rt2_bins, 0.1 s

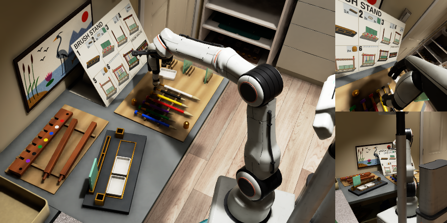R 535 -401 1025, 0 2 -100, 37 -93 -2, 66, tips 21 23 177, 34 110 178, 9 110 178, -14 58 94, -30 55 84. Base. Camera 221 838 2159, 13 -67 -73, -96 -26 7

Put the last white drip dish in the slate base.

0 126 110 127 128 128 116 131 128 128 128 128 128 128 128 128 128 128 128 128 128 128 128 128 128 128
